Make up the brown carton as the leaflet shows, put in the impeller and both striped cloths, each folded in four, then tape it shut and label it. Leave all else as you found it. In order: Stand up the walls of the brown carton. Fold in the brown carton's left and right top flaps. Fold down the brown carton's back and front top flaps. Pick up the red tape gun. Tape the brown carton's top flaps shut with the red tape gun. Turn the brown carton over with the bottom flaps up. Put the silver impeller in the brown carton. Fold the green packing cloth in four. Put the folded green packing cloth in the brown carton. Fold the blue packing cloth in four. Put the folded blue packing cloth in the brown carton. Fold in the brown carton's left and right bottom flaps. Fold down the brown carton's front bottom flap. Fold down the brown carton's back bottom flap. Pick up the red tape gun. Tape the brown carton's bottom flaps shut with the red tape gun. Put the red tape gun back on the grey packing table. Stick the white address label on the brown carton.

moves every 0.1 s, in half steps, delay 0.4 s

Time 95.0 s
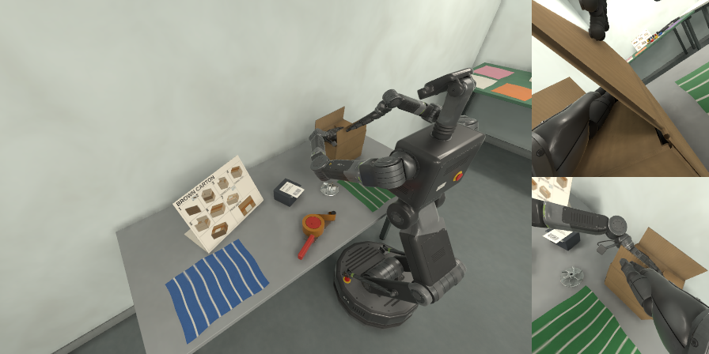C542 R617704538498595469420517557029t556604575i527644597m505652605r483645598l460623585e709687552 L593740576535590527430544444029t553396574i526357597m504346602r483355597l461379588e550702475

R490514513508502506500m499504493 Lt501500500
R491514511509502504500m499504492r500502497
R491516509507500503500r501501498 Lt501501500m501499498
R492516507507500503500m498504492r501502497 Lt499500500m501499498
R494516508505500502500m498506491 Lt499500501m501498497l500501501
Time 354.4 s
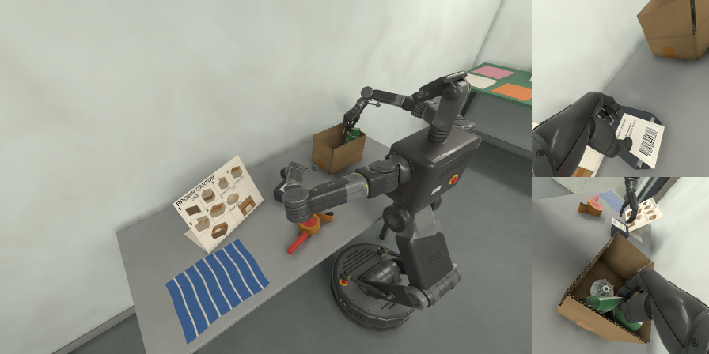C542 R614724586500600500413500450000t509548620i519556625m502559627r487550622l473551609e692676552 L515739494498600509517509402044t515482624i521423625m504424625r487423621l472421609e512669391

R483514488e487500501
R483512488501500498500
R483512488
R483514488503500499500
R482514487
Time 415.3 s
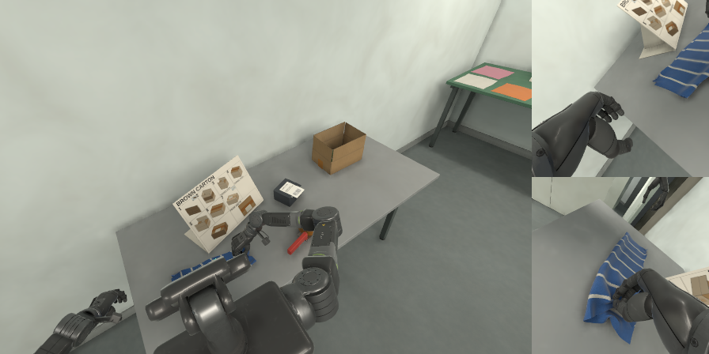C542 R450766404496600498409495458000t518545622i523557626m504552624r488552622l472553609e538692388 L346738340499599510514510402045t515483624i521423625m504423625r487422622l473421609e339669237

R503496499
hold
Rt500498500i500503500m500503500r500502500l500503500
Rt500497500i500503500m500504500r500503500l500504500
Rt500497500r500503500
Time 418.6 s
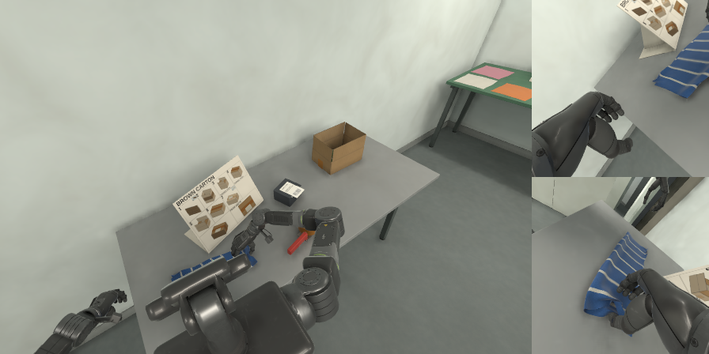C542 R453766405496600498410495457041t515521624i521577625m504578625r487576622l472579609e540692387 L346738340499599510514510402045t515483624i521423625m504423625r487422622l473421609e339669237

R501506498t499501500i500498500m500497500r500497500l500497500
R499506497499500502500t499503500r500494500l500494500
Rt500509498i500496499m500497499r500494500
R499506497t501518496i500491499m500496499
R497506496499500502500t502529491i500486497m500493498r500498500l500498500
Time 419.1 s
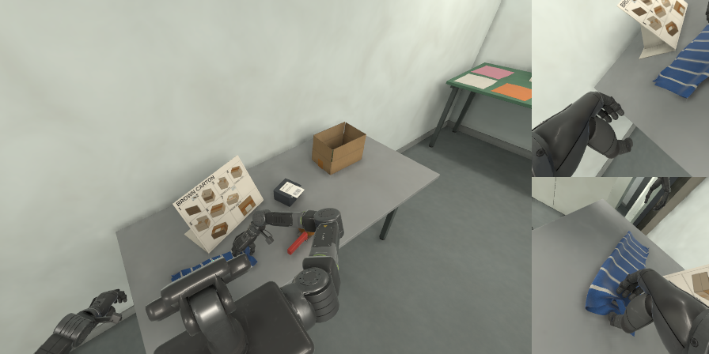C542 R454768405495600498410495456038t516521625i521574626m504574626r487575622l472576609e540693387 L346738340499599511514511402045t515483624i521423625m504423625r487422622l473421609e339669237

R497502496498500504500t503530488i499484495m500491497r500498500l500498500
R499500497t502519492i499488496m500492498r500496500l500496500
R498500499t501508497i500492498r500495500l500495500
R498500499501500503500t501506499i500493499m500496500r500495500
R498498499t500504499l501497500
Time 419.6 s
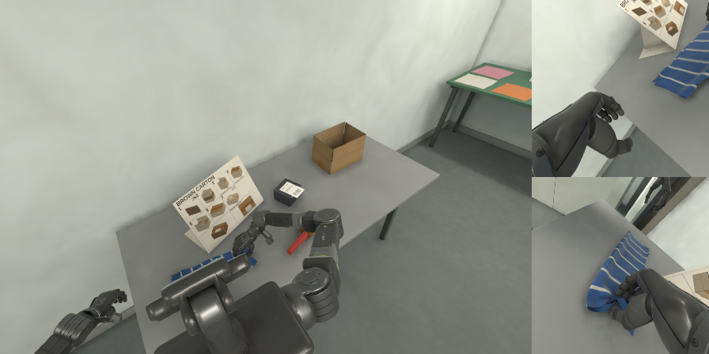C542 R453769405495600497410494456013t516538621i521565624m504568624r487568622l472570609e539693387 L346738340499599510514510402045t515483624i521423625m504423625r487422622l473421609e339669237

R499500497499500502500t500502500i500494499m500497500r500497500l501497500
Rt500498502i500496500m500498501r500497500l500497500
Rt499495503i500498500m500499501
Rt499495502i500499500r500498500l500498500
Rt499496501r500498500l500497500
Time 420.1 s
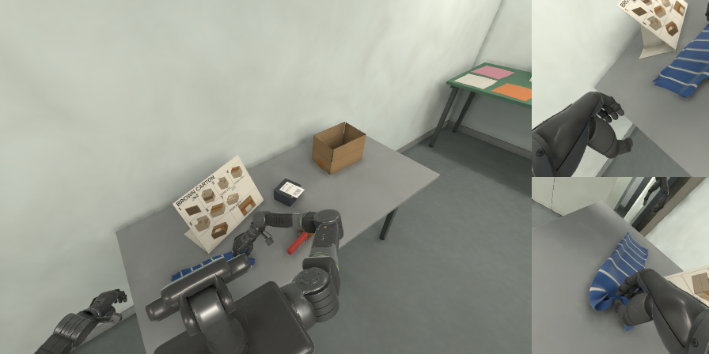C542 R452769404493600497410492456001t517545619i521562624m504562624r487562622l472565609e540694387 L346738340499599510514511402045t515483624i521423625m504423625r487422622l473421609e339669237

Rt500497501
Rt500496502i500501501
Rt500499501i500499500
R501502498t500502500i500498500m500499500
Rt501508497i500494498m500497499r500499500
R499502497t502519492i500489496m501494498l500499500
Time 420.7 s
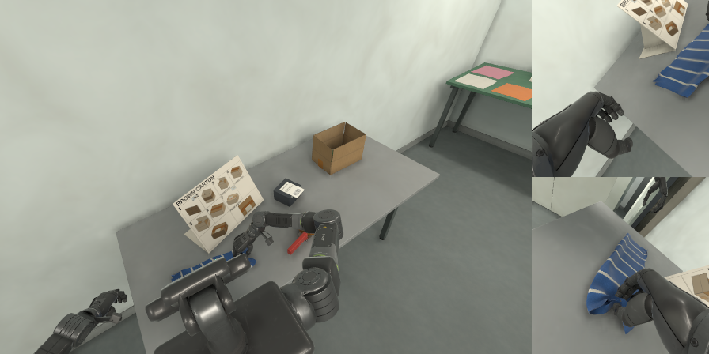C542 R452769404492600496410492456006t516539622i521560625m504561624r487558622l472559609e539694387 L346738340499599510514511402045t515483624i521423625m504423625r487422622l473421609e339669237

R496502498t503526487i499485494m501491497r500499500
hold
R499502497t503526487i499484494r500499500
Rm500493497r500498500l500499500
Rt504526486i500483493m500492497
Rt504526486i500482493l500498500
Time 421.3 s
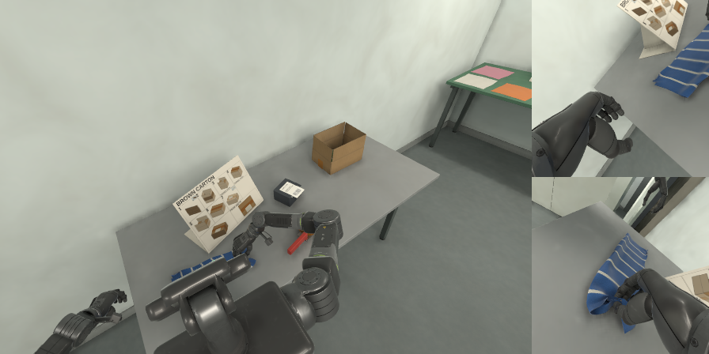C542 R451769404492600496410492456001t516542622i520559624m504558624r488556622l472558609e539694387 L346738340499599510514510402045t515483624i521423625m504423625r487422622l473421609e339669237

Rr500499500
hold
Rt503527486m500491497
hold
Ri498482493r500499500
Rl501499500
R502502501
R500490500501500498500t504528485i499481492l500499500
R498476499503500495500e500478509
R495462497504500493500m501491496e499468513
R489456494504500493500
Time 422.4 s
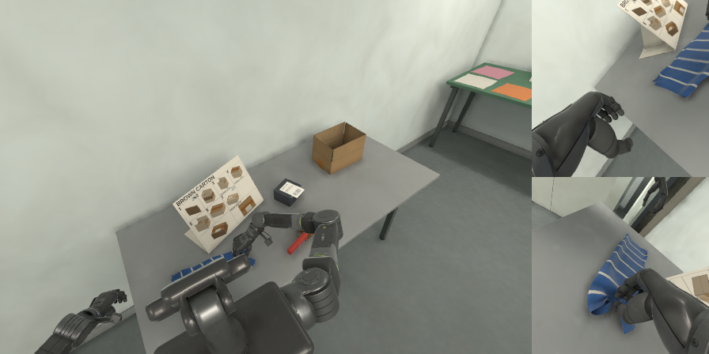C542 R451768404492600496410491456000t516543622i521559625m503557625r488553622l472556609e539694387 L346738340499599511514511402045t515483624i521423625m504423625r487422622l473421609e339669237

R488460493503500495500
R488466493503500495500
R488472493
R486472492500500496500
R481470489501500494500
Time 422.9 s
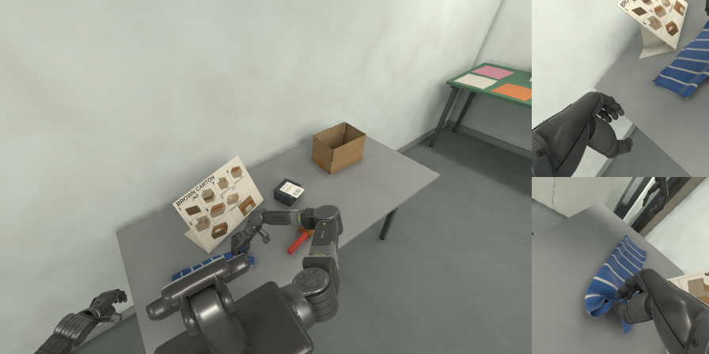C542 R450763403496600498410496456000t515543622i520559625m504556625r488553622l472555609e539690389 L346738340499599510514510402045t515483624i521423625m504423625r487422622l473421609e339669237

R477470487503500495500r500499500
R473468487503500495500
R476470489503500495500
R484478491
hold
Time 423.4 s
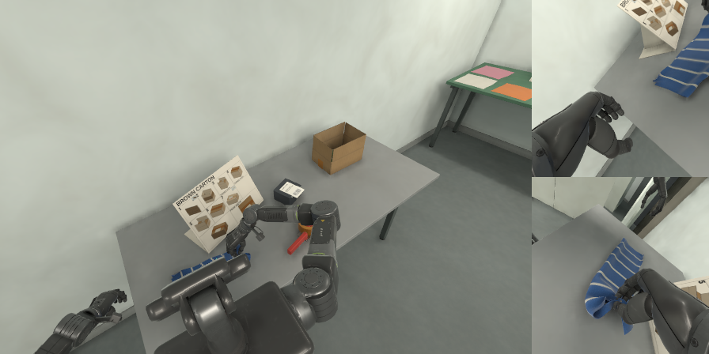C542 R446756402500600500410500456000t515543622i520559625m504556625r488553622l472555609e536686391 L346738340499599510514510402045t515483624i521423625m504423625r487422622l473421609e339669237

hold
hold
hold
hold
R502498501
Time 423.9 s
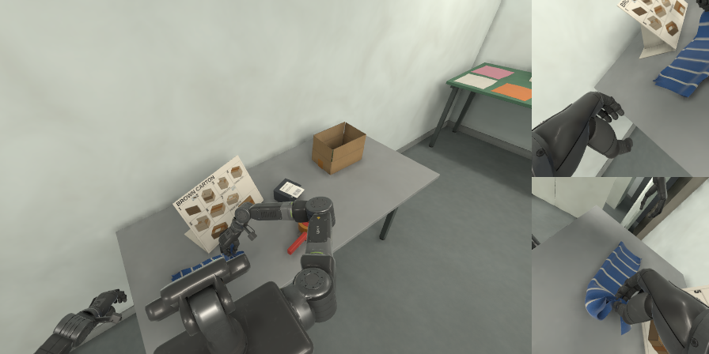C542 R442750399504600502410504456000t515543622i520559625m504556625r488552622l472555609e533683392 L345738340499599510514510402045t515483624i521423625m504423625r487422622l473421609e339669237

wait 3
R489488494503500495500
R478476490506500489500e468472512
R469466485508500486500
R467468484509500484500
R466474483507500488500
R464476482506500489500
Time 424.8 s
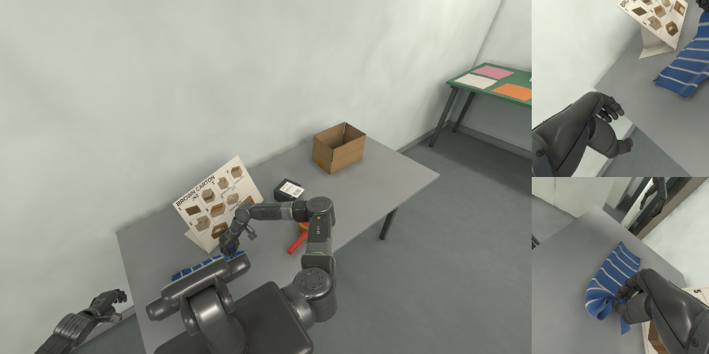C542 R441750399505600502410505456000t515543622i520559625m504556625r488552622l472555609e532683392 L346738340499599510514510402045t515483624i521423625m504423625r487422622l473421609e339669237

R464478482502500492500
R464480482504500493500
R464484482504500493500
R462486482505500491500
R460488481504500493500
